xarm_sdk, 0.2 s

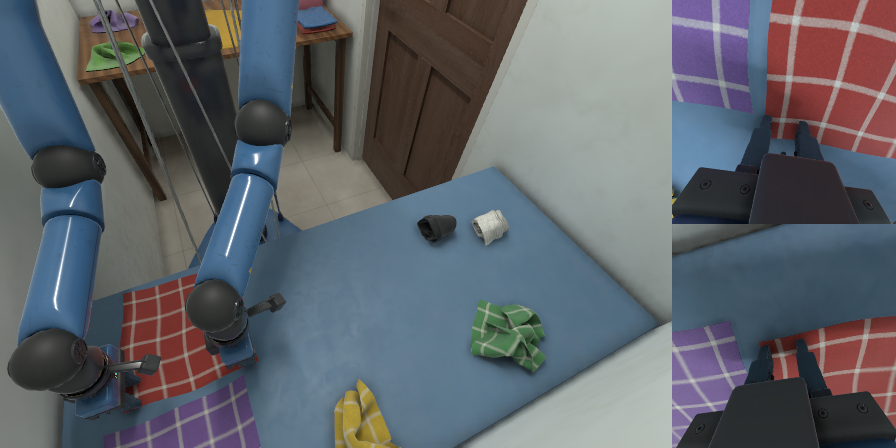R 552 -240 764, 0 0 -100, -100 -4 0, 31. L 546 -29 763, 0 0 -100, -100 -4 0, 31. Base. Camera 786 61 1444, -57 22 -79, 33 94 2
right.set_servo_cartesian([551.9, -239.8, 764.4, -179.9, 0.0, -87.8])
right.set_gripper_position(278)
left.set_servo_cartesian([546.1, -28.9, 763.2, -179.9, 0.1, -87.5])
left.set_gripper_position(283)
base.move(0.0, 0.0, 0.0)

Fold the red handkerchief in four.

right.set_servo_cartesian([552.2, -239.9, 762.0, -180.0, 0.0, -87.8])
right.set_gripper_position(224)
left.set_servo_cartesian([545.3, -29.0, 758.9, -180.0, 0.1, -87.5])
left.set_gripper_position(193)
